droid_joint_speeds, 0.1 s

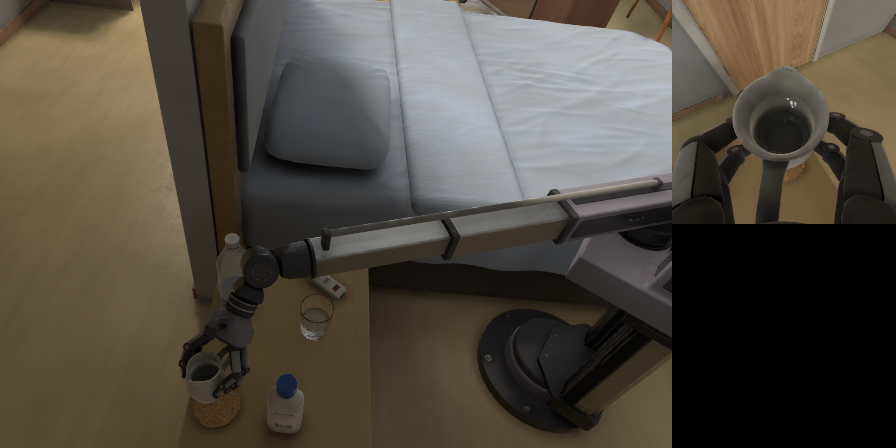R joints -54 271 275 37 -58 35, 635 1004 717, -9 72 -68, 99 13 0, 58, tips 19 -38 146, 18 36 146, -18 37 146, -18 -40 146. Torso joints 555. Camera 258 1239 1647, 34 -58 -74, -79 -60 10

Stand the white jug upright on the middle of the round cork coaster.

[0.00, 0.001, 0.001, 0.00, 0.00, 0.00, 0.66, 0.000, 0.000, 0.000, 0.000, 0.000, 0.000, 0.000, 0.000, 0.000, 0.000, 0.000, 0.000, -0.099]
